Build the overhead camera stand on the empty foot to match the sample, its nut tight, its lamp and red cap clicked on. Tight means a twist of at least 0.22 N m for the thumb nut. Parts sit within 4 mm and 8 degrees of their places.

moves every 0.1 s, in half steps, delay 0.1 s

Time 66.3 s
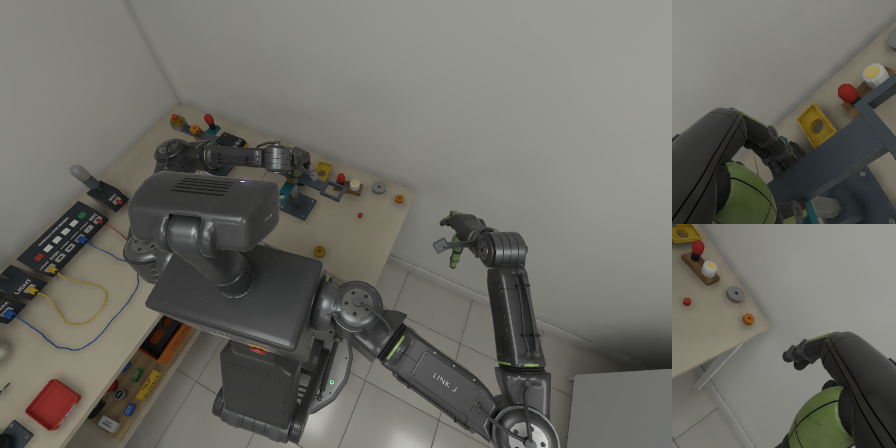C561 R569680340500600500500500600096t515488623i523606624m506606625r490540566l479539560e570648243 L465702413486599506460500409025t515477624i524436626m507436625r490458556l478458551e386664395

Lt507459482r499499500
hold
hold
hold
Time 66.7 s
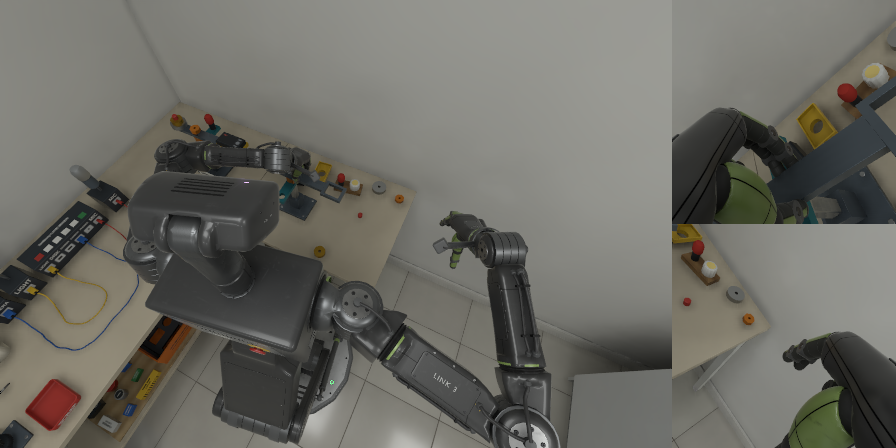C561 R569680340500600500500500600096t515488623i523606624m506606625r490540566l479539560e570648243 L465703413486599506460500409025t516477624i524436626m507436625r490457556l478458551e386664395

R495512518t500506501i500491501m500493500 L497500498t504470490i498516495m498514495
R491528541500502500500t500512501i500485501m500488500 Lt501491498i499505499m499504499
R487542564t500514501i501487500m500488500 Lt500501500i500499500m500499500
R484552578500504500500t500513500i501489500m500488500 Lt500503500i500497500m501497500
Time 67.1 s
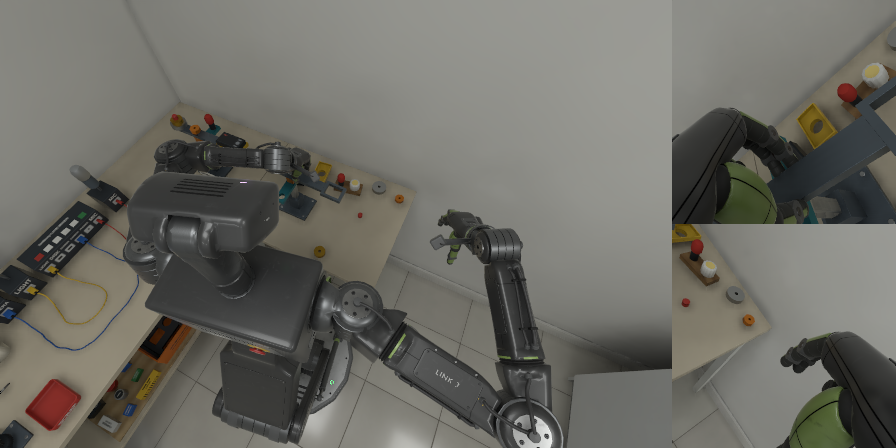C561 R569683344499600499500501600089t515494624i523596626m506599625r490540566l479539560e573648246 L465703413486599506459500409027t516477624i524436626m506435625r489457556l478458551e386664395

R483558584t500513500i500495500m500488500 Lt500504500i500494500m501495500
R484558585501504498500t500506500i500494500m500489500 L495496497t500509499i499487499m500487500r500502504l500500503
R483556584501504498500t500505500i500495500m500495500 L486480497501500498500t500505500i500490499m499490500r500501504l501502505
R483556584503504499500t500505500i500497500 L471462495t500502500m499495500r500501507l501503504
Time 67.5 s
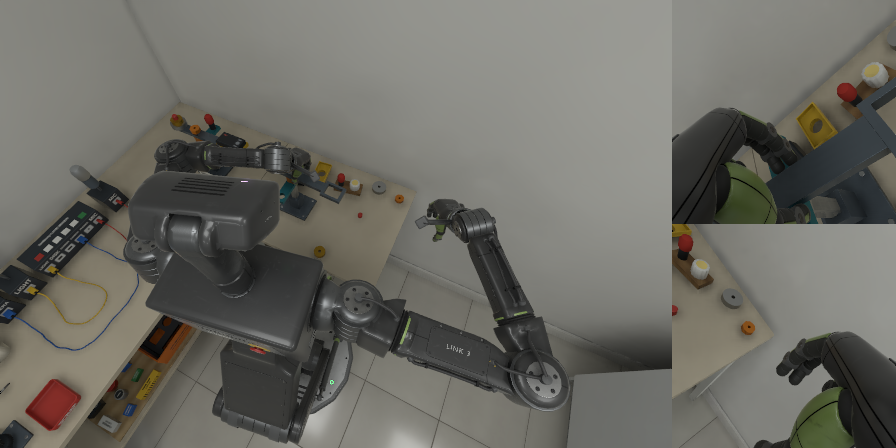C561 R566696362499600499503501600061t515509624i524586625m506584625r490540566l479539560e581649264 L465703413486599506459500409039t515483624i524428626m507428625r490458557l478458552e385665395

R483556584503504499500t501519498i499492500m500493499r500501498l500500498 L441452494499502497500t500498500i500499500r500501505l501502504e442474488
R484558582501504498500t500505500i500496500m500496500r500500499l501500500 L414450493498504495500r500501505l500500503e413470474
R483558584501504498500t500496500i500501500m500501500r500500501 L401452493497504494500i500501500r500500502l500500503
R484556585i500503500m500503500r500500501l500500501 L398454493496504495500r500500502
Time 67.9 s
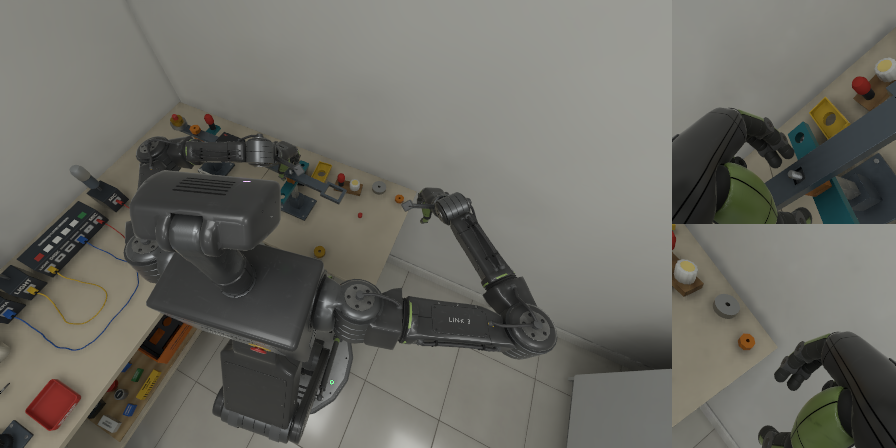C561 R563709381499600499505501600041t516522624i523578625m506578625r490540565l479539559e586655284 L454694412489599506458501409046t515484624i524423625m506423625r490460564l479461557e373660392

R485556583501504498500e491528589 L400454494496504495500
R487558584 L401456493497504496500
R487556584503504499500 L399462492497504496500
R485558583502504501500 L397470491497504494500
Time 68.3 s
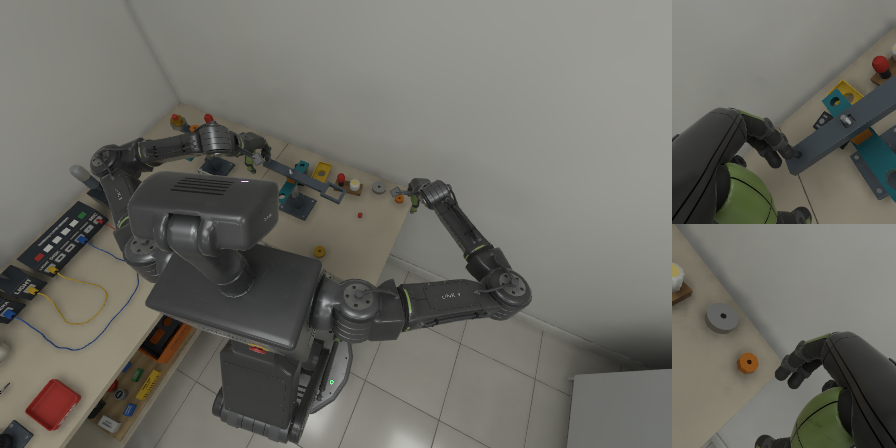C561 R560722400500600499507501600053t515513624i523581625m506581625r490540566l479539560e584662304 L432684411493600505455501410045t515484624i524423625m506423625r490460566l478461559e351656380

R485558583501504498500 L394476489
R486558577501504498500 L393480486497502496500
R492550555 L393484486497504496500
R497538530 L394486484497504496500
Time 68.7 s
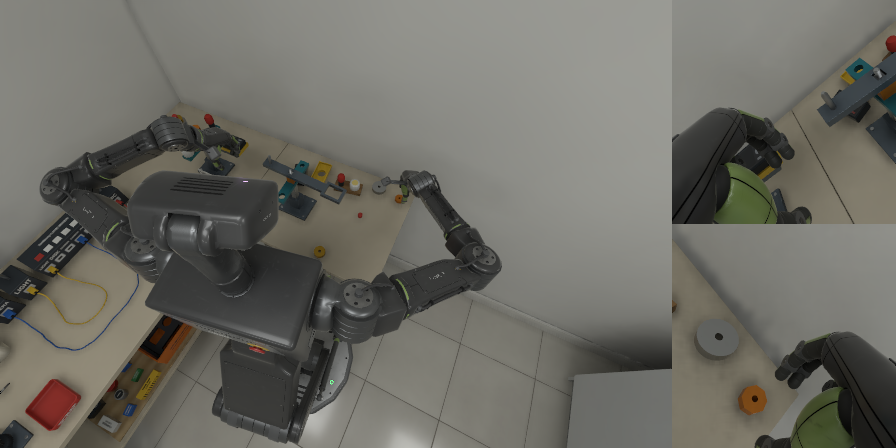C561 R556736418499600499510501599053t515513624i523581625m506581625r490540566l478539560e577671322 L410679409497600503453501412045t515484624i524423625m506423625r490460566l478461559e332653359

R500520512 L397492474497502496500
L400502465497502496500e470482378
L404510455e482490377
L410514452499502497500
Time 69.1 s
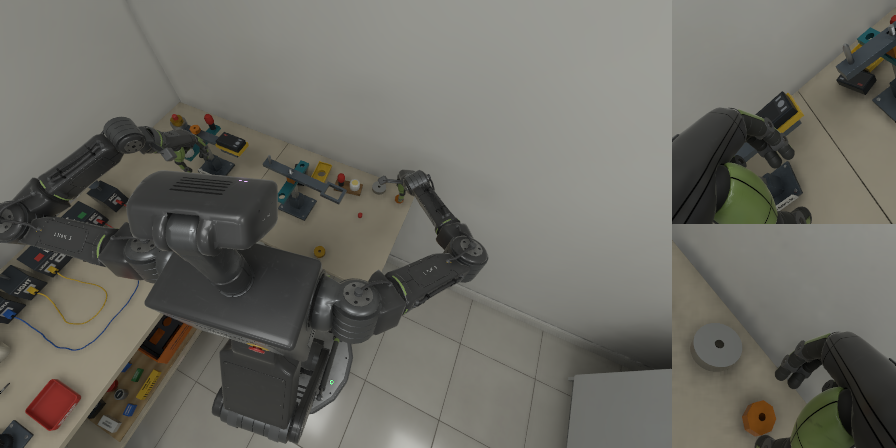C561 R556741422500600499510501599053t515513624i523581625m506581625r490540566l478539560e574674326 L387678404500600501451501413045t515484624i524423625m506423625r490460566l478461559e322648332

L430512461
L453508474
L478504486
L494500494
